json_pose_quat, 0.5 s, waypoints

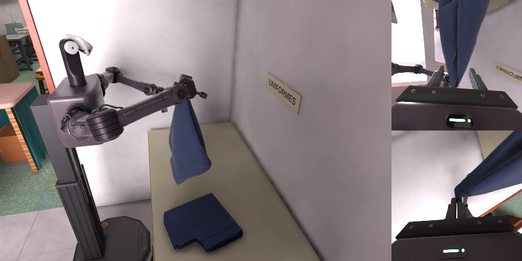R 519 -46 594, -2 95 -30, -34 -29 -90, 2. L 484 129 399, 26 -97 -5, 97 26 0, 61. Base. Camera 385 -1174 1033, 15 84 -52, 98 -19 -1
{"right": {"position": [0.519, -0.046, 0.594], "rotation": [0.581, -0.796, 0.133, 0.108], "gripper": 0.002}, "left": {"position": [0.484, 0.129, 0.399], "rotation": [0.547, 0.441, 0.573, -0.422], "gripper": 0.061}, "base": [0.000, 0.000, 0.000]}

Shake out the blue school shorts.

{"right": {"position": [0.519, -0.046, 0.595], "rotation": [0.582, -0.796, 0.132, 0.107], "gripper": 0.001}, "left": {"position": [0.484, 0.126, 0.400], "rotation": [0.545, 0.448, 0.567, -0.425]}}
